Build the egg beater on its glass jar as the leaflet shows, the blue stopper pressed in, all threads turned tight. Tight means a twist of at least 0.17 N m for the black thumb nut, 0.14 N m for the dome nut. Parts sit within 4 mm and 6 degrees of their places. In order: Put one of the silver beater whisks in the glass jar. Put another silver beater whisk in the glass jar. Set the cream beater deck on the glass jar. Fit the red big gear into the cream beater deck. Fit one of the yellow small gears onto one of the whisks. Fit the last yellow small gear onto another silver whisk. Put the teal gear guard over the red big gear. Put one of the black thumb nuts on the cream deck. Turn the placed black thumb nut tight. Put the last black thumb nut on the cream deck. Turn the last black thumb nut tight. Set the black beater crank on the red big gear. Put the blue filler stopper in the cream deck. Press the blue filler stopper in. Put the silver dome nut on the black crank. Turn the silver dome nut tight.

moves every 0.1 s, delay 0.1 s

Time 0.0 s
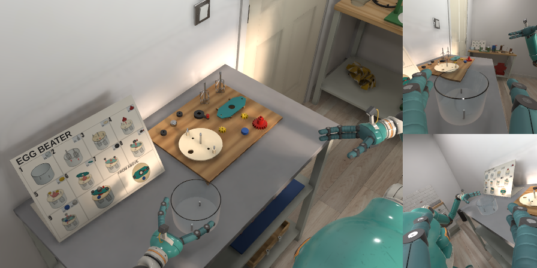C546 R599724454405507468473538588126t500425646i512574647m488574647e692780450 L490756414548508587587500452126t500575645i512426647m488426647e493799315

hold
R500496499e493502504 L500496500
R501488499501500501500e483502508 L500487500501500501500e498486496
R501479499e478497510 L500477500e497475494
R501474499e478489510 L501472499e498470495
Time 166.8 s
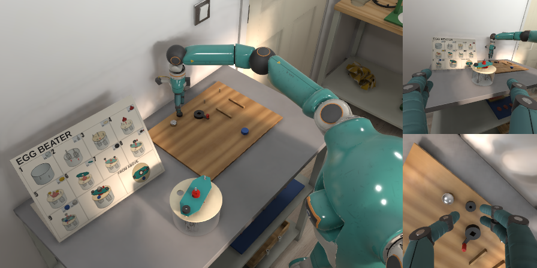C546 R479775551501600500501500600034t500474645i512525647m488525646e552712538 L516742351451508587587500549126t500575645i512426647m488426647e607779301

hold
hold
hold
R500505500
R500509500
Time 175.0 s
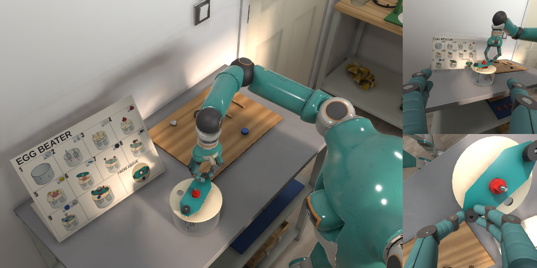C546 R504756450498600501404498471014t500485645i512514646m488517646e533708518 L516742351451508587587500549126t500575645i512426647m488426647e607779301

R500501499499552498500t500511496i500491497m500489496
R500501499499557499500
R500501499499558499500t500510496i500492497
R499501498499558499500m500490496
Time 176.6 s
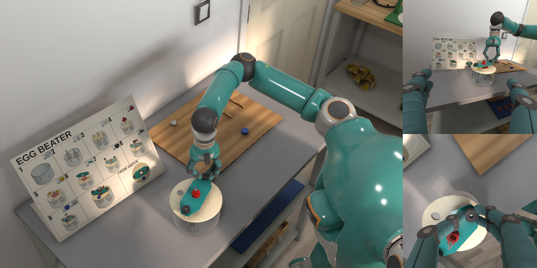C546 R503756450501600500599499513015t500484645i512515646m488517646e534703518 L516742351451508587587500549126t500575645i512426647m488426647e607779301

R500501501500558500500
R500502501500558500500
R500502501500558500500
R501501501500558500500
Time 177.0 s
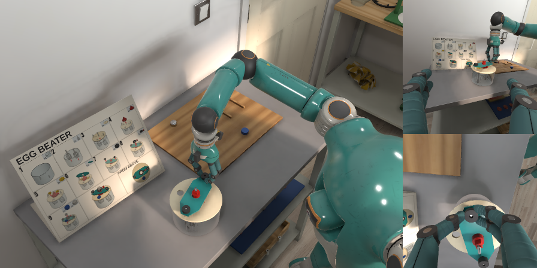C546 R503756451501600500575499434015t500484645i512515646m488517646e534701518 L516742351451508587587500549126t500575645i512426647m488426647e607779301

R501501500500556500500
R500502500500550500500e502495501
R500501500500541500500
R500501500500525500500
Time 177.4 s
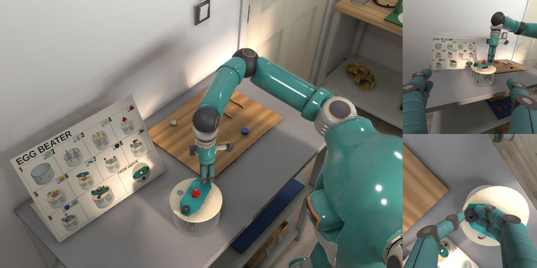C546 R504756451500600500508500400015t500484645i512515646m488517646e535699518 L516742351451508587587500549126t500575645i512426647m488426647e607779301

hold
hold
hold
R500500501500497500500t500505498i500497499m500495499
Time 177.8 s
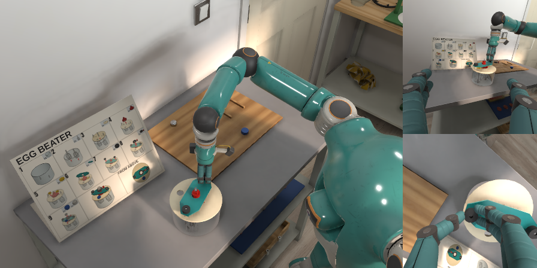C546 R504756451500600500493500400015t500484645i512515646m488517646e535699518 L516742351451508587587500549126t500575645i512426647m488426647e607779301

R500499501500493500500t500501500i500499500m500499500
R499500501500485500500t500498500i500501500m500501500
R499500500500476500500t500497500i500502500m500503500
R498500500501461500500t500496500i500504500m500504500
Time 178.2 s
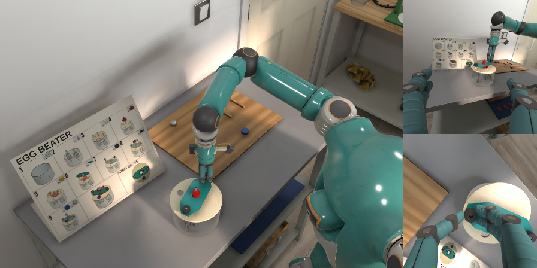C546 R503755451500600500509500400018t500482646i512516647m488518647e535699519 L516742351451508587587500549126t500575645i512426647m488426647e607779301

R498499500501448500500t500494500i500506500m500506500
R498499500500442500500i500507500m500503500e499501499
R498500499500441500500i500504500
R499500498500441501500t500499500
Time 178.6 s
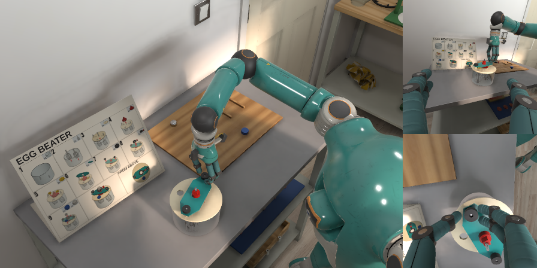C546 R503755451501600500575500434029t500476646i512522647m488523647e535700518 L516742351451508587587500549126t500575645i512426647m488426647e607779301

R499500498500441500500
R500500498500441500500
R500500498500441500500
R501500498500441500500e499501499
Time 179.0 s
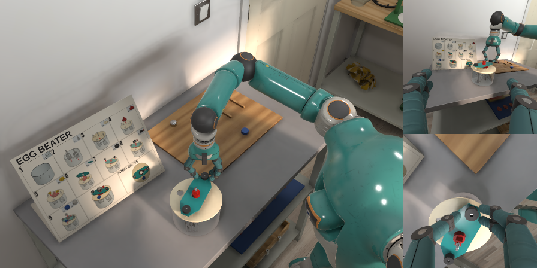C546 R503755450500600500599500515030t500476646i512523647m488523647e534702518 L516742351451508587587500549126t500575645i512426647m488426647e607779301

R501500499500441500500
R501500499500441500500
R502500499500441500500
R502500499500441500500
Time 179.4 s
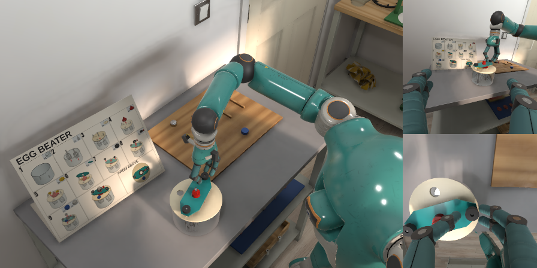C546 R503755449500600500552500585030t500476646i512523647m488523647e533704517 L516742351451508587587500549126t500575645i512426647m488426647e607779301

R502500500500441500500
R502500500500441500500e501501501
R502501501500441500500
R501500501500441500500
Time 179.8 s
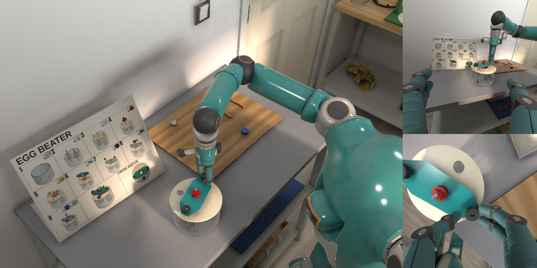C546 R504755449500600500469500595030t500476646i512523647m488523647e533705517 L516742351451508587587500549126t500575645i512426647m488426647e607779301

R501501501500440500500
R501500501500441500500
R501500502500441500500
R500500502500441500500e500501501
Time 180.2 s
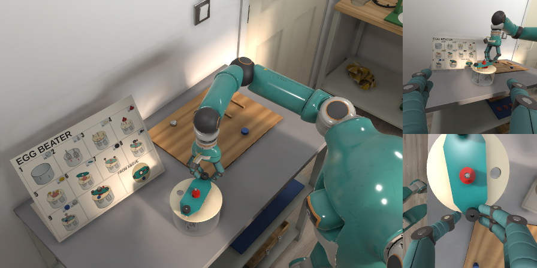C546 R504755450500600500407500537030t500476646i512523647m488523647e533707518 L516742351451508587587500549126t500575645i512426647m488426647e607779301

R500500502500441500500
R500501502500441500500
R499500502500442500500
R499502501500448500500
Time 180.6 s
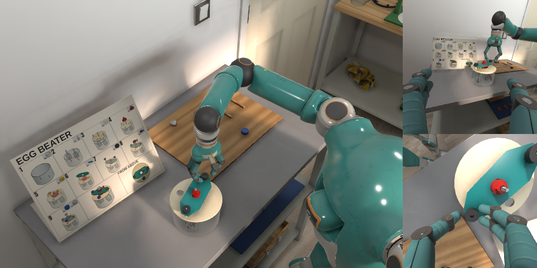C546 R504755451500600500412500453030t500476646i512523647m488523647e533709518 L516742351451508587587500549126t500575645i512426647m488426647e607779301

R498501500500458500500e500501500
R499501500500475500500
hold
hold
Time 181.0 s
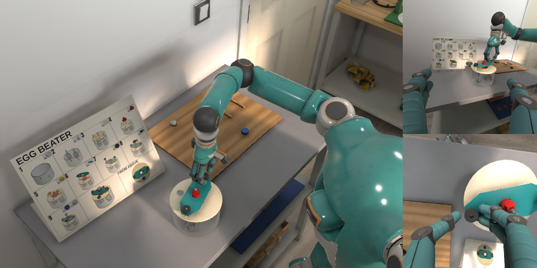C546 R504756451500600500446500416030t500476646i512523647m488523647e533709518 L516742351451508587587500549126t500575645i512426647m488426647e607779301

hold
R500499501t500505500i500495500m500496500
R500499501500502500500t500506500i500494500m500495500
R500499500500514500500t500506500m500495500
R500500499500529500500t500506500i500494500m500495500
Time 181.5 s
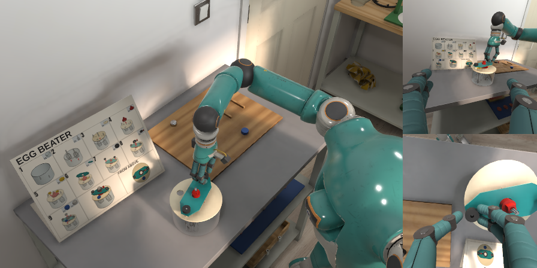C546 R504756451500600500443500418022t500480646i512520647m488520647e533709519 L516742351451508587587500549126t500575645i512426647m488426647e607779301

R501500499500544500500t500506500i500494500m500499500
R501500499500554500500t500506500i500494500
R501500499500558500500t500503499i500498499m500497499
R500501499500559499500t500506497i500496498m500493498e500494499
